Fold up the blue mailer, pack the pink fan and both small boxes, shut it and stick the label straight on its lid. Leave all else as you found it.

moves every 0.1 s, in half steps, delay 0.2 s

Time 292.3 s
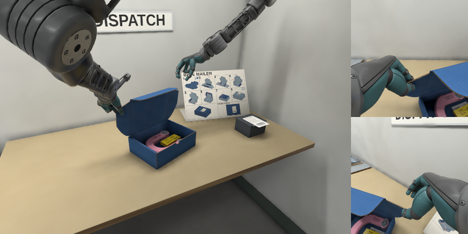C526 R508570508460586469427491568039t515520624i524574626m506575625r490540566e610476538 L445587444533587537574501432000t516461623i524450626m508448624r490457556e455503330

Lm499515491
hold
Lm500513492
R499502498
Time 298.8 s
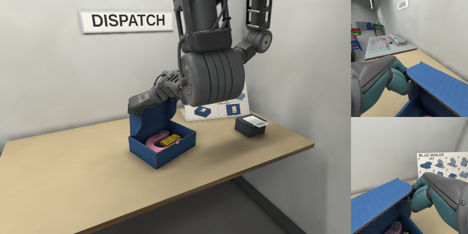C526 R499590486448583518524493597000t524540623i525557627m506547623r490543555e591523497 L462588446480583551596505528000t523459623i525441628m506452623r490457556e516524344

Rt498524489i495480493m499491495 L511506509t497478489i495522492m500503498
R491502487t499507498i499494499m500497499 L510506508503508498500t499493498i499506499m500501500
R493502490496490505500t500498500i500501500m500502500 L508506504t500501500i499499500m500498500
R499504496t499496500i501503500m501505500 L506506501502508499500t499503500i499497500m500496500
R502502499t498500500i501500500m501502500 L499506496t499501500i499501500m500499500
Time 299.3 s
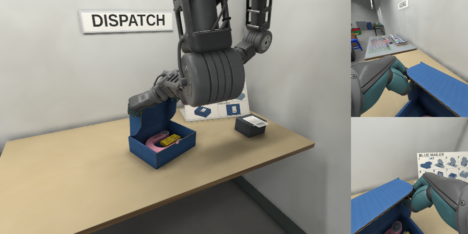C526 R499590486447583517522494597000t526539624i524559628m506547623r490543555e591523498 L462588446481583553596505527000t523459623i525439628m505452623r490457556e516524343

R504502502499494503500t498499500i501504501m501503501 L494506492501504502500t499502500i499500500m500498501
R506502505t497493500i499510498m501510501r500499502 L493504490t498507500i499493498m500492501r500501502
R509502506501496502500t493490500i500507496m500511501r500499505 L493502490501502502500t496507501i499497497m501489502r500501505
R507502507501498502500t493493501i499506496m500509502r500499505 L493500490501502502500t495506501i500496496m501488502r500501505
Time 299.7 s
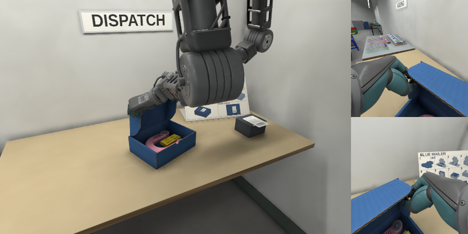C526 R500590486445582516520495598004t524537624i524561628m507550623r490543555e593522499 L462589445481582554597505525004t522462623i524437629m505449623r490457556e515524341

R509502506501498502500t495498501i500504497m500508502r500499505 L493500490501502502500t495504501i500500498m502489502r500501505
R514494510502498503500t497493501i500507499m500514501r500499505 L493494486501502502500t496508500i500496499m502487500r500501505
R527470515t498482500i500516501m499525499r500499505 L487470470501502502500t498519500i500484499m501479499r500501504
R540448519499500498500t498473500i500523502m499531499e537468540 L483448458502502499500t499529500i500470499m500474500r500501503
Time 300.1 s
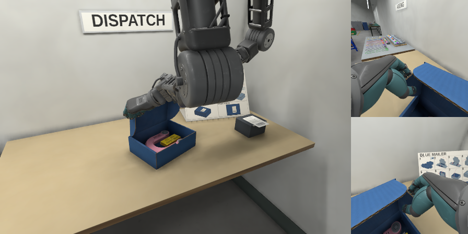C526 R502590488444581515519494598022t517529625i523569624m507564625r490541562e596521501 L460589443481581555597506524021t517469624i524432625m506434625r490459562e514523339

R540444523491502497500m500520499 L478444457499498491500i500478500m499482500
R530452526483506497500m500508500 L476452468498492482500i500490500e481486469
R515468526477510494500 L475468485495488475500i500501501
R500484522471514493500m500499501 L477484499494488470500
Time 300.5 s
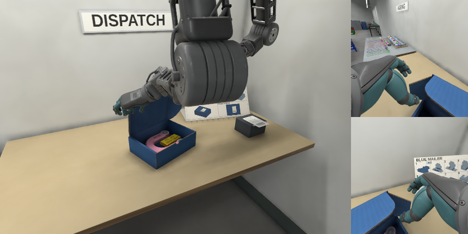C526 R510578493445583511520500598076t515502625i524592626m506594625r490540566e604513509 L456578434486583555597500526077t515498624i524405625m506407625r490460566e512518329

R491492523468514493500 L478492507495486467500i500501500
R491496518468514493500 L480496509495484467500
R488498518468514493500 L482498512495486467500
R488500518468514493500 L482500510495486467500e476520543
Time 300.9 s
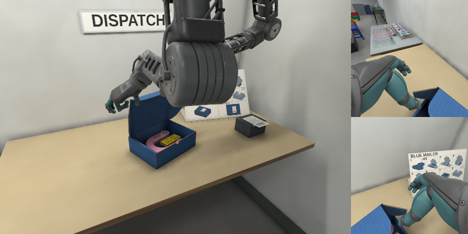C526 R510576496449586499529518594077t515500625i524593626m506594625r490540566e605510514 L452576434498586551592481534077t515500624i524407626m506407625r490460566e508522335

R488500518467514494500 L482500510495486467500e474518544
R488500518467516494500 L481500511495486467500e478518549
R488500518468516493500 L482500512495486467500e479516554
R487500516468514493500 L481500511495484467500e475514551
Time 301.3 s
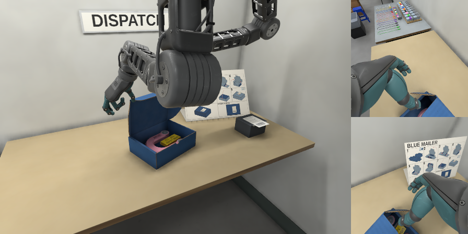C526 R507576500453586481542541581077t515500625i524593626m506593626r490540566e604509516 L449576437517586548579459546078t515500624i524407625m506407625r490460566e504526345

R488502518468514493500 L482502510495484467500e459510543
R488502518468514493500 L482502510495486467500e450506537
R489502515468514493500 L481500511495486467500e454504539
R490502517468514493500 L481500511495486467500e454500539
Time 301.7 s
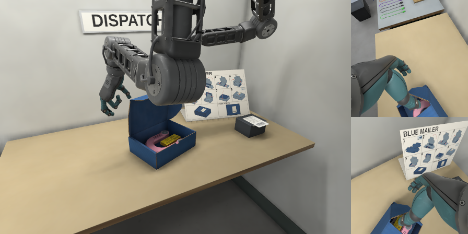C526 R505576503454582466552556564077t515501625i524593626m506593626r490540566e601508518 L445576439532582548561443556078t515500624i524407625m506407625r490460566e496528354

R491502518468514493500 L482502510495486467500e449496532
R490502517469514494500 L482502510494486470500e448494526
R491502511475510495500 L486502507496490476500e459494518
R494500509483506497500 L491500504497494485500e474496511
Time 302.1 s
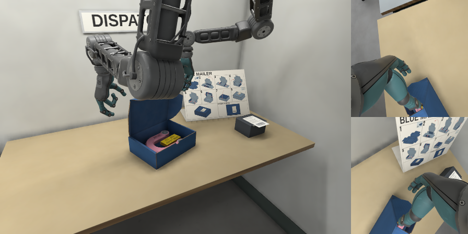C526 R503576506454576453561565546077t515500625i524593626m506593626r490540566e598509519 L442576441545575549542434563078t515500624i524407625m506407625r490460566e485528362

R498500504492504498500 L496500501498496494500e486498505
hold
hold
hold
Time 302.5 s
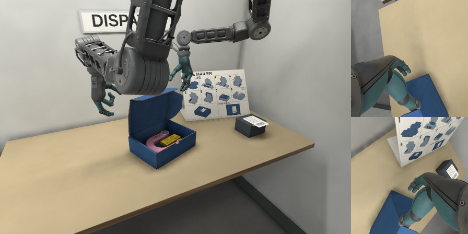C526 R501576507453571448564568536077t515501625i524593626m506593626r490540566e597509519 L441576442550571549533432566078t515500624i524407625m506407625r490460566e481527363

hold
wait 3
R493508493 L506508505
R487518485 L515516514
R480526475 L521526524e497498507
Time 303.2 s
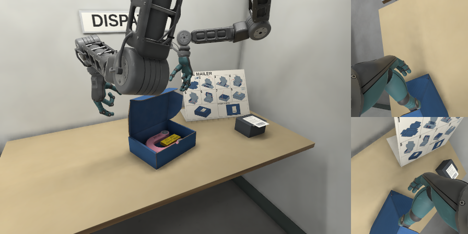C526 R501577506453571448564568536077t515501625i524593626m506593626r490540566e597510519 L441576443550571549533432565078t515500624i524407625m506407625r490460566e482527363

R477532470500502500500 L528532530499502498500e489496505
R473534468 L529534531e493498512
R476534468497504499500i500501500 L530532530501500497500t500498500i500501500m500501500e498500511
R491524470487510502500t500507500i500497500m500496499r500500499 L531524513504492488500t500494500i500504500m500503500r500500499e508502502
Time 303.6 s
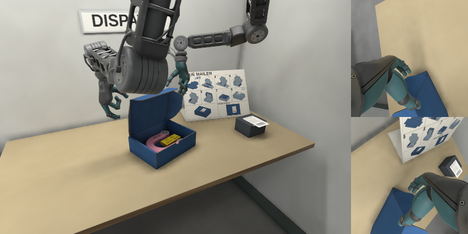C526 R496583500453571448564568535077t515501625i524593626m506593626r490540566e592515515 L447583448551571548533432566078t515500624i524407625m506407625r490460566e481527366

R508514470477518506500t500503500i500496500m500496500r500500501 L527514494507482478500t500496500m500504500r500500501e518504490
R515510473474520511500t500501500i500499500m500499500r500500501 L527510486511478473500t500491500i500505500m500505500r500500499e517504479
R510508476473520514500t501510500i500495500m500494500r500500498e536496485 L525508490515478473500t500499500i500501500m500500501r500500501e511502473
R505506479474522515500t501520499i500491500m500489499 L520508494516478474500i500501500m500502500e516502477
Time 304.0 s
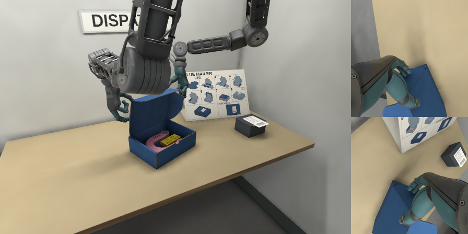C526 R496587494442559444563576515071t515504625i524590626m507591625r490540566e594516510 L454586449554559559513424564066t515492624i524412625m507411625r490460566e483527364

R506508477475522517500t501521498i499490500m499488499r500500497 L525510497517480476500t500502500m499503501
R509510474480514521500t499493500i500502500m499498501r500500502 L527512494522486480500i500501500
R512512475488506525500i500505500m499502501 L529514490528494488500t500499500m499501500
R518516473498496528500 L528518481529504500500m499502500
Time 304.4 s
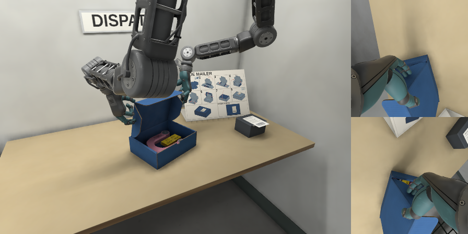C526 R497588490430544444555584496047t516521624i523582626m507585625r490540564e602516506 L458587449554543572494416555067t515494624i524412625m507411625r490460566e488528360

R526520470508486529500 L529522475528514510500m499503500
R527524472514480527500 L528524474526520514500
R526526475515478526500 L527526476525524515500m499503500
R523528477517478525500 L524528479522524519500
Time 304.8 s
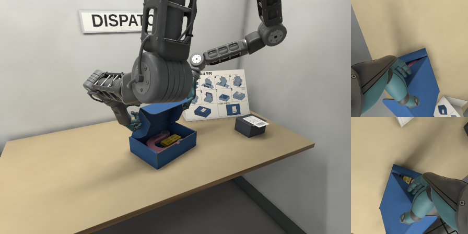C526 R502592484427531439537593503065t514507625i523587626m506587625r490540566e609514502 L464591444559530575502407537065t515493624i524413625m506413625r490460566e494527352

R523530477517476522500 L523530477521524520500
R521532478520476518500t501505500i500498500m500497500r500500499 L521532478519524521500
R520532479521476517500t501510500i500495500m500495499r500500497 L519532482517522522500t500501500m500500501
R519534482523478516500t500510500m500495499 L518532483514522524500m500499501
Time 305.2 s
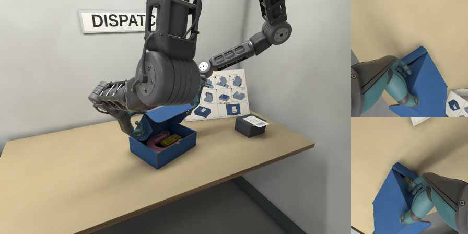C526 R507598479434528431519596521065t515507625i523587626m506587626r490540566e612513500 L469598439568528568521404519064t515493624i524413625m506414625r490460566e497526346

R518532483525480512500t500507500r500500497 L516532484513520525500
R511526488523484509500t499504499i500495500r500500497 L511526488507516522500
R507518493516490506500t499502500 L509518492503510515500m501499499
R505510497r500501498 L505508497503504508500
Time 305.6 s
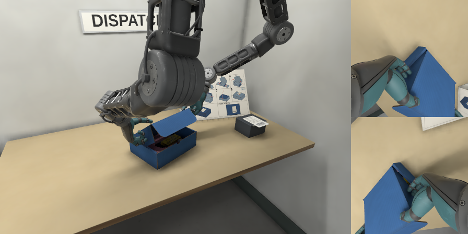C526 R511605475442536427505591541057t516512625i524586625m506582625r490540561e613513498 L472605435572536560541409506066t515494624i524412625m506413626r490460566e499525343

R502502499503498501500t499501500
Rt499500500i500497500r500500501 L501500502500500500500
R499500498m500501501
Rr500499502
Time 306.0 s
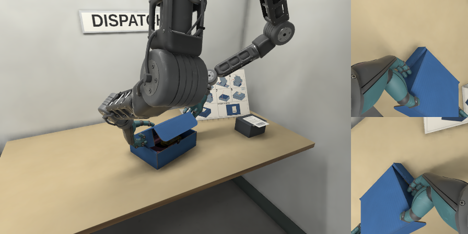C526 R511606475443538427504590543058t516511625i524586625m506582625r490541560e613514498 L472606434571537560543410505066t515494624i524412625m507413625r490460566e499525342

R503498501r500500502
R511486509499502498500t499498500i500499500m500502500r500500502 Li500502501
R522468521498504494500t499494500i500504500m500506500r500500503
R534450532500504490500t499492500i500506500m500509500r500500503
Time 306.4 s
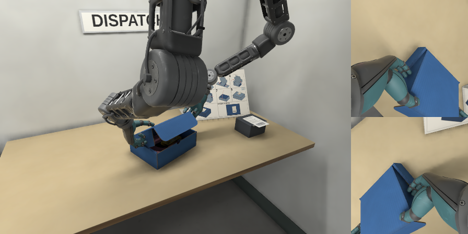C526 R512605476442538428505590543059t516510625i524586625m506583626r490541563e614513498 L472605434571537560543410505066t515494624i524413625m507413625r490460566e499525342

R538440537505502487500
R522446519513490487500t500485499i500514500m500515500r500500501
R502460496518478488500
R488470482520472491500 Lt499500500
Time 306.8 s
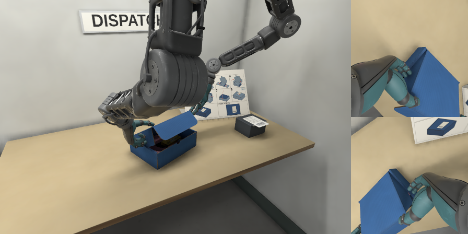C526 R519594482447546429512587547080t515499625i524595626m506595626r490541566e621505503 L472605435571537560543410505066t516494624i524413626m507413625r490460566e499525342

R483476478520472491500 Li499500499
R481480476520472491500
R483482475520472491500
R483482475522470490500
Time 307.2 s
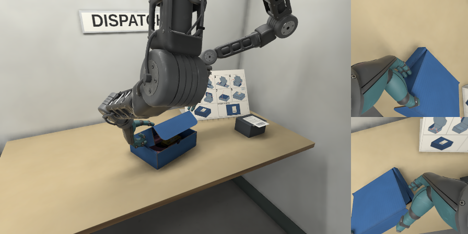C526 R516588477468563429506576564096t515490624i524603625m506603626r490540566e617508505 L472605434571537560543410505067t515494624i523413625m507413625r490460566e499525342

R482480474523470491500
R480482475522472493500 Lt499499500i500501500
R483486475522472493500e460522501
R482488474521472495500 Li501501500
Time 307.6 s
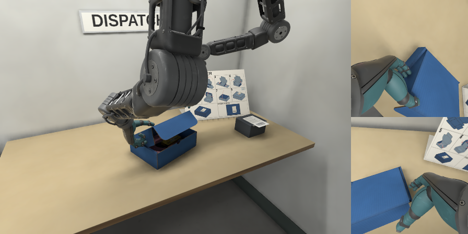C526 R513585472485574435497566575096t515490624i524603625m506603626r490540566e609513504 L472605434571537560543410505067t515494624i523412625m507413625r490460566e499525342

R481492476522472497500
R482498474522470500500
R481502476523470501500 Li500501501
R481508476522472504500
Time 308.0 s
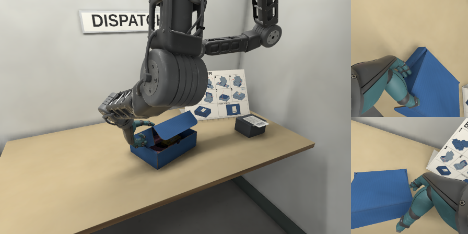C526 R510584467500585447481552583096t515490624i524603625m506603626r490540566e600518503 L472605434571537560543410505067t515494624i524413625m507413625r490460566e499525342

R483512478523472506500
R483512478522472507500
R483512478522472507500 Li501500500
R483514478522472507500
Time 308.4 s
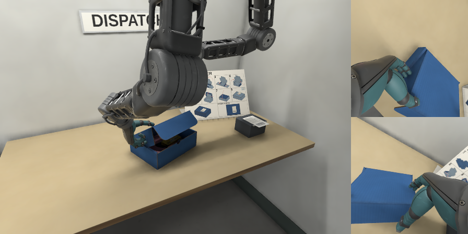C526 R505587462507593465459535584096t515490624i524603625m506603626r490540566e594521501 L472605434571538560543410505066t515494624i523413626m507413625r490460566e499525342

R483514478522472507500e472510498
R483516478522472507500
R484520480522472507500
R484530477520472508500
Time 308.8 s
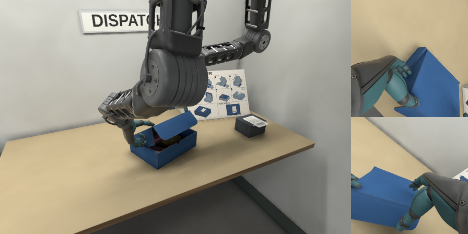C526 R502590459508598481442520579096t515490624i524603625m506603626r490540566e588523499 L472605434571538560543410505067t515494624i524413626m507413625r490460566e499525342

R485540481519476506500
R492544488512486504500 Lt499498500
R498540497 Li500500499
R502526499
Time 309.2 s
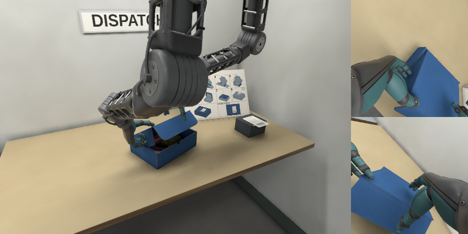C526 R499598455506600495429507570096t515490624i524603625m506603626r490540566e584525496 L472605434571537560543410505067t515494624i524413626m507413625r490460566e499525342

Lt498499500
hold
hold
hold
R501504502501500502500t500503501i500498500m500497500 Li500501500
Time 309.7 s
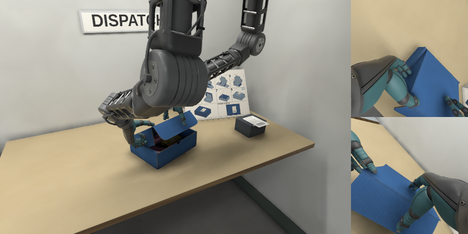C526 R499601455506600495429507570096t515490624i524603625m506603626r490540566e583525495 L472605435571537560543410505067t515494624i524412625m507413625r490460566e499525342

R500508500502498503500t500508502i500498501 Li500501501
R502510499503498505500t500505501i500497500m500496500
R500510500505500504500t500506501i500497501r500500499 Li499501501
R501512502506500505500t500505501r500500498 Lt499499500
R500512500507500507500t500506501i500497500m500498500
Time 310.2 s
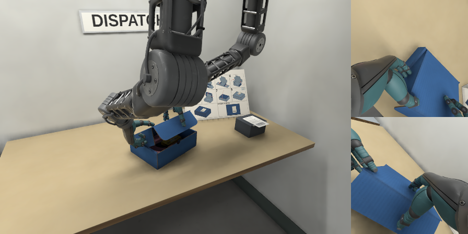C526 R499602455503600497428504569090t515495625i524600626m506600625r490540566e584526495 L472605434571537560543410505066t514494624i524412626m507413625r490460566e499525342

R501512502508500509500i500497500m500498500r500500498 Lt501500500i500502500
R499512503510500510500e495502496 L500500500
R499510503511500512500t500504500i500498500m500498500e494502495
R499510503511500512500t500504500i500498500
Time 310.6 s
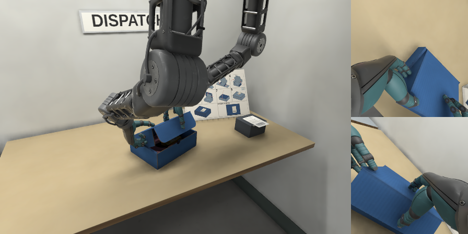C526 R498604456497600503428496569084t515498626i524598626m506598625r490541564e583526493 L473606434571537560543410505066t514493624i523412626m507413625r490460566e499525342

R499510503511500512500t500504500i500498500m500498500
R497508502510500510500t500504500i500497500m500498500 L500498500t500503500i501499500m500497500
R498508501510500510500t500504500m500498500 L497494495494496499500i501498500
R500508500510500510500t500504500i500498500m500498500 L494490487492492498500t500505500i501495500m500496501
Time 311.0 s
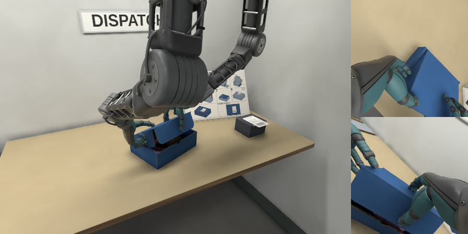C526 R498606456488599511429484568079t515501625i524595626m506596625r490541563e583527492 L473606434571537560543410505066t515493624i523413626m507412625r490460566e499525342

R502512499511502509500t500505500i500498500m500498500 L493488483490490500500i500496500
R502512499511502509500i500498500m500498500 L494490487492492498500m500498500
R500508500t500505500i500498500m500498500
Rt500505500i500498500m500497500
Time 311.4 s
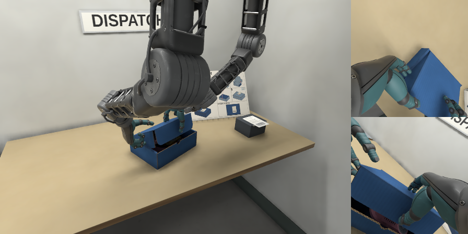C526 R498608456482597518431474567074t515503625i524592626m506593625r490541563e582527488 L471604432568541561542410513075t515498624i524408626m507408626r490460566e500524340

Rt500506500i500498500 L500500500
R500500500i500498500m500498500
Rt500506500i500498500m500498500
Rt500506500i500498500m500498500
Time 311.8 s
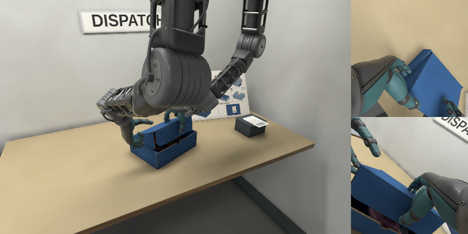C526 R498608456480596520431472567070t515504625i524590626m506590625r490541562e582527488 L471603431568541561541410514076t515499624i524408626m507408625r490460566e500524339

Rt500506500i500498500m500498500
Rt500507500i500497500m500498500
hold
Ri500497500m500498500
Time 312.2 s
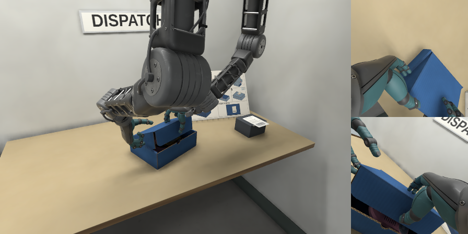C526 R498608456480596520431472567067t515506625i524588626m506588625r490541563e582527488 L471603431568541561541410514076t515499624i524408626m507408625r490460566e500524339

Rt500507500i500497500m500498500 L498498501
R501502502501498502500m500497500 L497498499498498501500
R501502502502498503500i500497500 L496498498497496499500
Ri500496500
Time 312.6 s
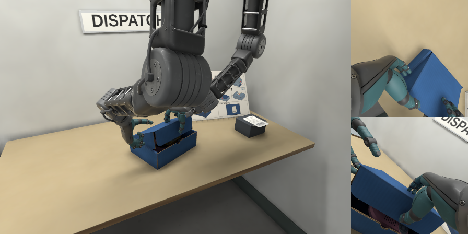C526 R498608456479596520431471566065t515507625i524587626m506587625r490541563e582527488 L471603431567541561542410514076t515499624i524408626m507408625r490460566e500524339

Rt500507500 L500500500500500500500
Rm500497500
hold
hold
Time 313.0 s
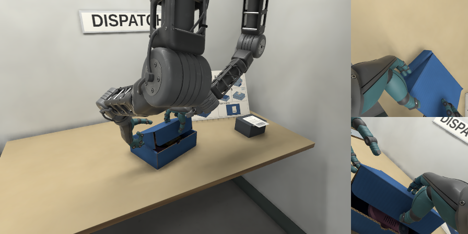C526 R498608456479595521431470566063t515508625i524586626m506586626r490541563e582527488 L470603431567541562541410515076t515499624i524408626m507408625r490460566e501524339

Ri500496500
R502504499501500502500 L499496498
R505514497505500507500t500507500 L492484491
R507522493508500509500m500497499 L485474486
R509524492510500510500 L483470482
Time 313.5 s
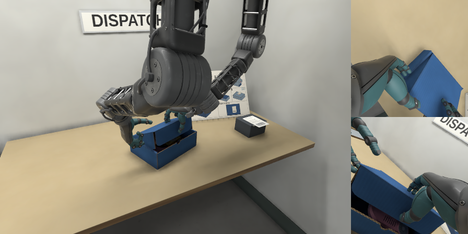C526 R498609456477595523432467566062t515508625i524586626m506586626r490541563e582528487 L470601431567541562541410515076t515499624i524408626m507408625r490460566e500524338

R509524492507500510500 L481470484
R509526492503500505500 L481470484
R509522492499500498500i499496500m500496500r500500499 L481472484
R510512490490500490500 L482480481
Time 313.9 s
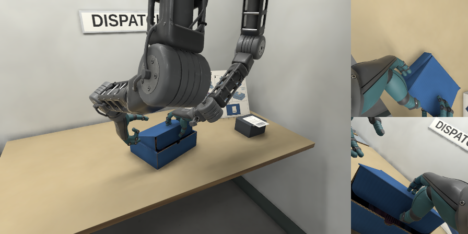C526 R499614455471592528434460564062t515510625i524586626m506587625r490541563e580529482 L466596427567541562541410515076t515499624i524408626m507408625r490460566e499522334

R514504488483500482500t500504500 L481488479
R515500487481500479500r500501499 L480490478
R515500487480500478500r500501498 L479490476
R512504489478500479500t500495499i500501500m500499500r499500500 L480490478
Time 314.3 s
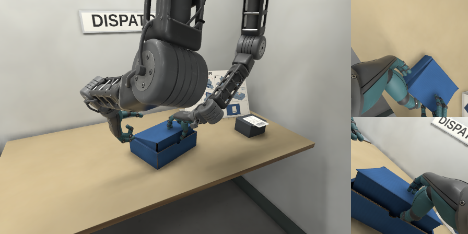C526 R502616453478595521431470566059t515512625i523585626m506587625r490541562e582528484 L462592423567541562541410515076t515499624i524408626m507408625r490460566e497520331

R510506490479500480500i501503500r500499505 L480490478
R507506493482500481500 L481490479
R504506495t500498500i500501500e495498511 L489494488
hold
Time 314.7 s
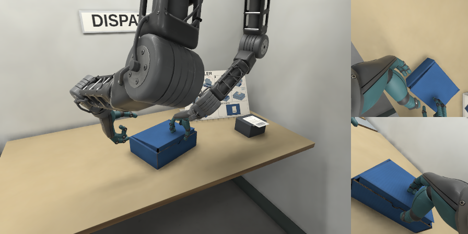C526 R505616450493600506428491569062t515509624i524586626m506588625r490540564e584528486 L457589418567541562541410515076t515499624i524408626m507408625r490460566e495519329

R503502501499500498500m501497500
R502502499
Rm500497500
R502502499499500498500m500496500 L498500497
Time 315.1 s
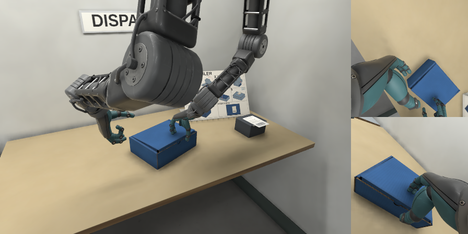C526 R505617450497600503428496569064t515508624i524586626m507588625r490540566e584527487 L456589417567541562541410515076t515499624i524408626m507408625r490460566e495519329

R504504495494500495500 L494498492
R505506494492500491500 L492496488
R504506495492500491500 L490496490
R503506498493500493500 L493496493
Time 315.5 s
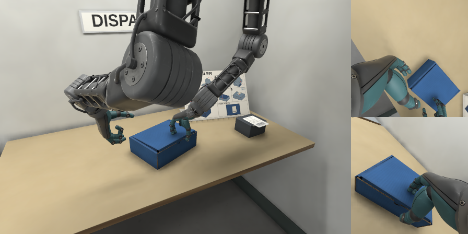C526 R506617449499600501428499569063t515508624i523586626m507586625r490540566e584527487 L456589416567541562541410515076t515499624i524408626m507408625r490460566e495518328

R502504499495500496500i500499500m500499501 L497498495
Ri500498500
hold
Rm499500500
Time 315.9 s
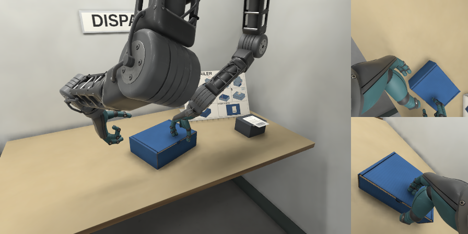C526 R506618448503600496428505569062t515508624i524587625m507584625r490540566e584527488 L454588415567541562541410515076t515499624i524408626m507408625r490460566e494518327

Rm499501500
R500504500
R501506502
R501510502m500501500
R501512502
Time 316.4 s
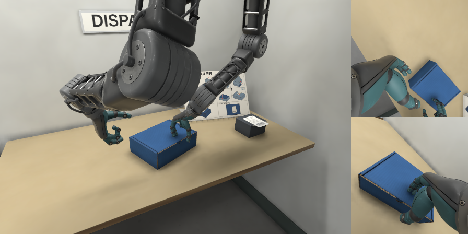C526 R506618448503600496428505569062t515508624i524585625m506585625r490540566e584527488 L454588415567541562541410515076t515499624i524408626m507408625r490460566e494518327

R500510500
R500500500i500501500m500502500
hold
hold
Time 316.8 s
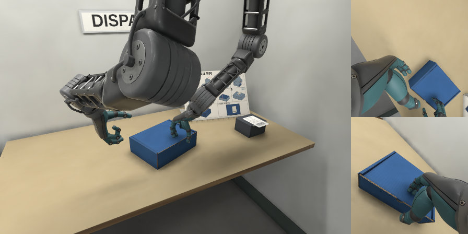C526 R506619448503600496428505569063t515508624i523586625m506586625r490540566e583527487 L454588415567541562541410515076t515499624i524408626m507408625r490460566e494518327

R500500500
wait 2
R500466500
R500432500
R500420500
